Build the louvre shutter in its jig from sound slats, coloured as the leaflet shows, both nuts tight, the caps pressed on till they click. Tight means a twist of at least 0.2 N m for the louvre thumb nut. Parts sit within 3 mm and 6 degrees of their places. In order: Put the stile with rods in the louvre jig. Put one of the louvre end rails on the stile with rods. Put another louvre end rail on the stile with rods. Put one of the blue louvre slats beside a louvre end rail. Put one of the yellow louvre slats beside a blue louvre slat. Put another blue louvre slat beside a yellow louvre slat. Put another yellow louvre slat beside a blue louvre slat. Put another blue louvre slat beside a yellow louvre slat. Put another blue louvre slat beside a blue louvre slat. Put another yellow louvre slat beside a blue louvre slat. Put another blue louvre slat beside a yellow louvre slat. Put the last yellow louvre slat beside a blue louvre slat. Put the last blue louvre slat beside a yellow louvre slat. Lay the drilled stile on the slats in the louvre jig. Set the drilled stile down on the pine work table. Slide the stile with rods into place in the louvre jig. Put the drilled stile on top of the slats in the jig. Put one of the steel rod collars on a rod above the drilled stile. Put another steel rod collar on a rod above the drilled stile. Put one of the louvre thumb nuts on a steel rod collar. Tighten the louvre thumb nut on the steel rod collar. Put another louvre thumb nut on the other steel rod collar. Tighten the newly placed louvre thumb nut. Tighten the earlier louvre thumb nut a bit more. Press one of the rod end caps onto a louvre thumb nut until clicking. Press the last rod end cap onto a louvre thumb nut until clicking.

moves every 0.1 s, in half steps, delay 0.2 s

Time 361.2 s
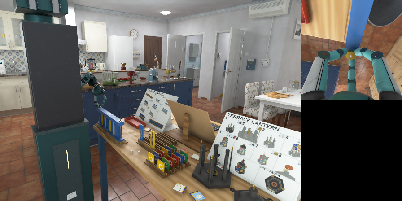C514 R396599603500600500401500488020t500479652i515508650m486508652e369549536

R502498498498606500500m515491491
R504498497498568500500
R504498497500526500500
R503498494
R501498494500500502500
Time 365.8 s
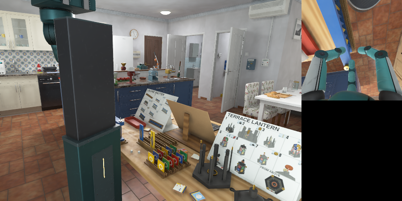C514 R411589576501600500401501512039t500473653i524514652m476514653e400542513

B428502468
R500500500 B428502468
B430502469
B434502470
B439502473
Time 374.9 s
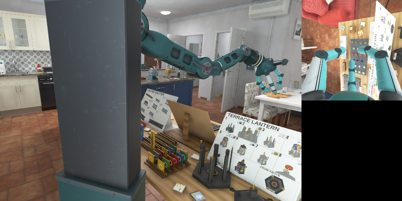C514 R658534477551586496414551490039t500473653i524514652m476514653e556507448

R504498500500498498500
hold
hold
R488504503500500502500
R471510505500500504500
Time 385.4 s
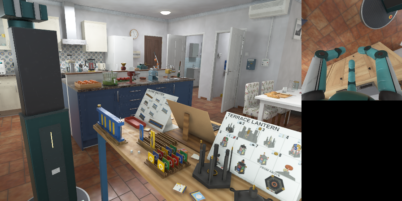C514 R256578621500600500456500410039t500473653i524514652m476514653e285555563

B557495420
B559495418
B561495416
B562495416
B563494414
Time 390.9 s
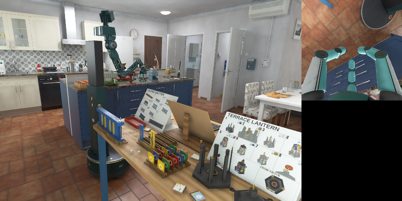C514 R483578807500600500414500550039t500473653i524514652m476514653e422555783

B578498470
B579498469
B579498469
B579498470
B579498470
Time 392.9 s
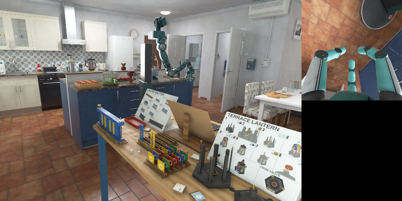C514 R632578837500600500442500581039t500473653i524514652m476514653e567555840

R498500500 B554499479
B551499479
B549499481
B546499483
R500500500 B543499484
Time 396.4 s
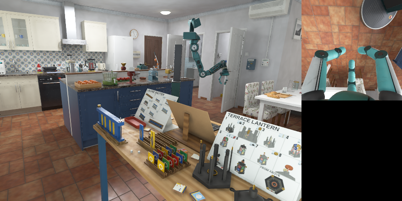C514 R723578791500600500490500599039t500473653i524514652m476514653e668555825

B557496430
B559496426
B561496425
B563495423
R498500498 B565495419
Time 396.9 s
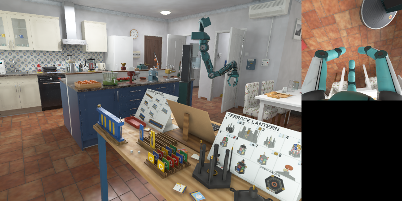C514 R735578755500600500516500599039t500473653i524514652m476514653e691555803

B567495418
B568494417
B569494414
B570494415
B572494414
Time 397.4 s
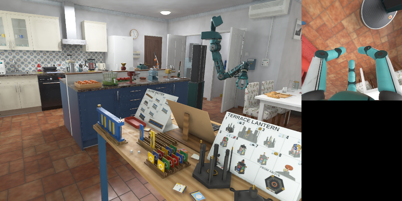C514 R737578711500600500545500589039t500473653i524514652m476514653e709555770

B572494412
B572493411
B571493411
B572493412
R496500500 B572493414
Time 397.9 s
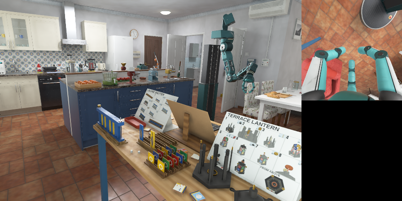C514 R724578665500600500572500569039t500473653i524514652m476514653e717555730

B572493414
B570494415
B569494417
B568494418
B567494419
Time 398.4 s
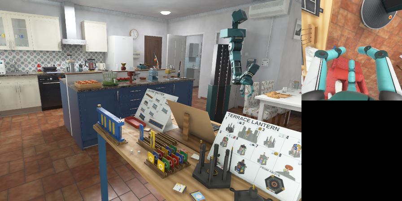C514 R697578626500600500590500543039t500473653i524514652m476514653e711555690

B566494421
B564495424
B562495428
B560496430
B558496433
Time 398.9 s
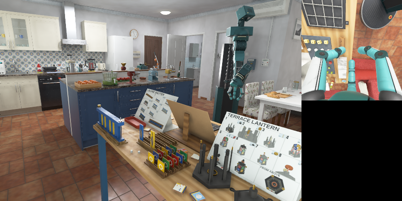C514 R662578600500600500599500514039t500473653i524514652m476514653e695555656

B555496435
B553496438
B550497443
R500500500 B547497447
B544498449
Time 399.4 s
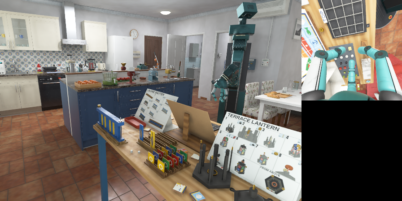C514 R628578586500600500599500488039t500473653i524514652m476514653e674555633

B541498454
B538498458
B535499461
B531499466
B527499470
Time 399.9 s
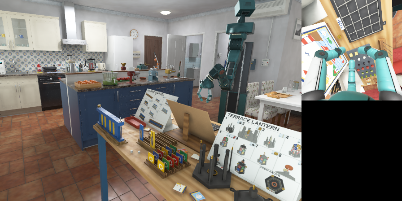C514 R601578582500600500595500470039t500473653i524514652m476514653e655555620

B524500474
B521500479
R502498500 B517500482
B512500485
B508500489
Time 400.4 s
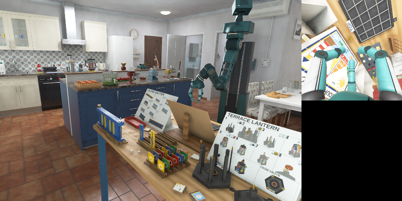C514 R586578581500600500592500461039t500473653i524514652m476514653e644555613

B505500492
R504498502
hold
hold
hold
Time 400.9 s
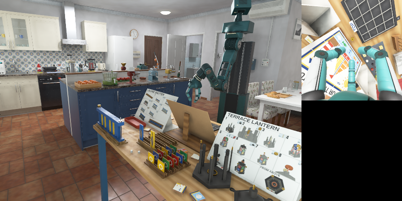C514 R584578581500600500591500459039t500473653i524514652m476514653e641555612

hold
hold
hold
hold
R500510498
R502524496
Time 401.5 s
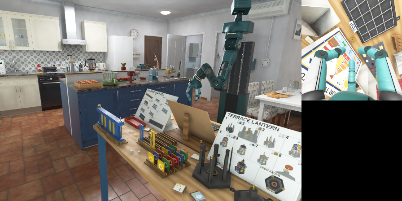C514 R584578582500600500591500459039t500473653i524514652m476514653e641555612

R503548492
R503568490500498500500
R503586488
R504594486500498500500
R504598486500498502500
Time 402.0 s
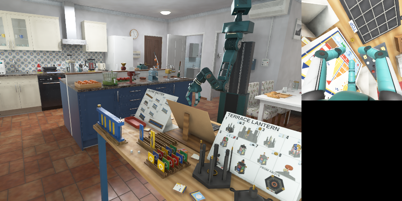C514 R584589580500600501592500460039t500473653i524514652m476514653e645556615

R504600484498498502500
R504600484498498502500
R504598486
R503588488500498500500
R503576488
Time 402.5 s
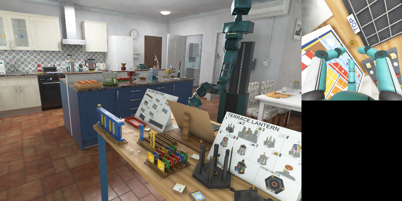C514 R585616576500600500592500461039t500473653i524514652m476514653e647557616

R503556490498498502500
R503534494
R500514498
R500504500
hold
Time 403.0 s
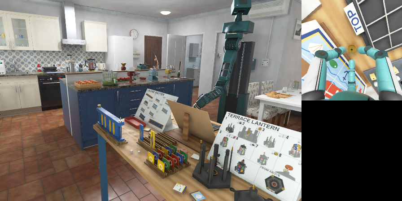C514 R586631574500600500593500462039t500473653i524514652m476514653e646556614

hold
R500508500
R500518498
R500528498
R500532498
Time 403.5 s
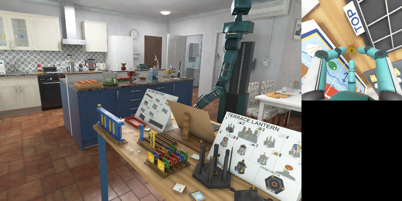C514 R586633574500600500593500462039t500473653i524514652m476514653e645556613

R500530500
R500522500
hold
Rt500499500
hold
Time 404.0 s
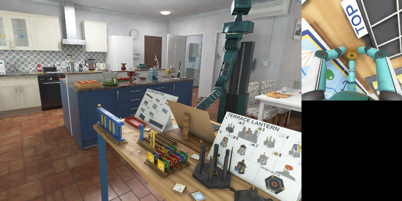C514 R586639574500600500593500462038t500473652i524514652m476514652e644555611

Rt500503500i499499500m502499500
Rt500505500i497498500m504498500
hold
Rt500505500i497498500m504498500
Rt500505500i497498500m504498500
Rt500505500i497498500m504498500
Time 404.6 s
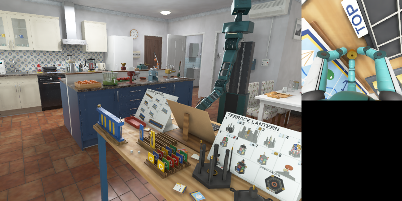C514 R586639573499600499593500462030t500478652i521512652m480512652e644555611

Rt500505500i497498500m504498500
Rt500503500i501500500m504498500
Rt500501500i499500500m501500500
Rt500504498i495497498m505497498
Rt500508496i490494495m509495495
Rt500510495i488493494m511494494
Rt500509496i489494495
R502496502
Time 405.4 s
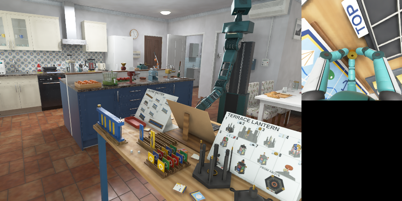C514 R586639573499600500593500462022t500482652i518510652m484509652e644555611

R502486502
R500468500
R500458500
R500460500
R500470500
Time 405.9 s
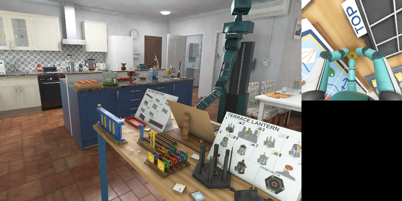C514 R586635573500600500593500462021t500482652i518510652m484509652e645556613

R500484500
hold
hold
R500486500
R502468498500496500500
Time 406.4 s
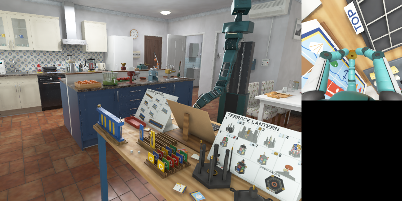C514 R586630574500600500593500462021t500482652i518510652m484509652e646556614

R509442495500492500500
R519424490502486500500
R539426476500476500500
R559444465500466498500
R569460458500462498500
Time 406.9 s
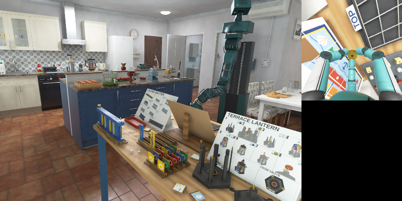C514 R588617572499600500595501470021t500482652i518510652m484509652e650558617

R574470456500460498500
R573474458500460500500
R573476458500460500500
R571476458500462498500
R571474458500462498500
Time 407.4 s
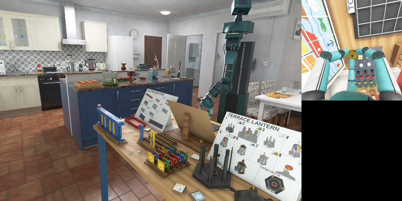C514 R607607561499600500600501504021t500482652i518510652m484509652e657559619

R572474456500460498500
R574474456498460498500
R574474456498462498500
R573474458500462500500
R571474458500460500500
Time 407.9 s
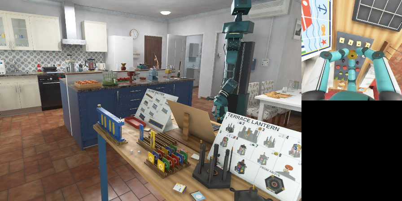C514 R626600550500600500592500539021t500482652i518510652m484509652e661559618

R571474458500460498500
R572474456500462498500
R572474456500462498500
R573474458498460498500
R571474458498460498500
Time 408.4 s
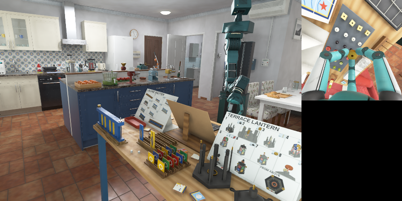C514 R645593539499600501573500569021t500482652i518510652m484509652e664558612

R571474458500462500500
R571474458500462500500
R574474456500460498500
R574474456500460498500
R571474458500462498500
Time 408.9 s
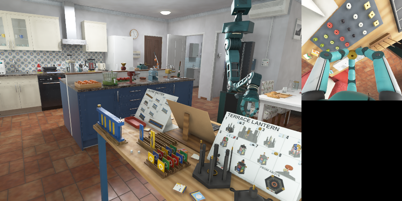C514 R665587528499600500544500590021t500482652i518510652m484509652e668555603

R567476462498464500500
R552480470498472500500
R535488480500482498500
R515494490500492498500
hold
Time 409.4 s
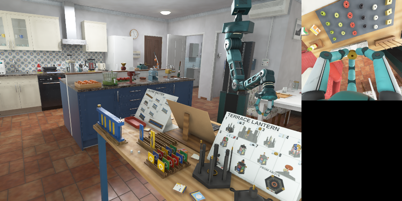C514 R681581518499600500514500599021t500482652i518510652m484509652e673550594

hold
hold
hold
hold
B497500495
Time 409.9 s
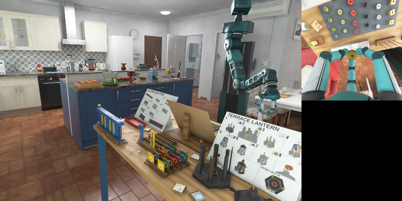C514 R682581517500600500512500599021t500482652i518510652m484509652e673550594

B493500486
B487500474
B482501464
R500496504 B477501454
B472501446
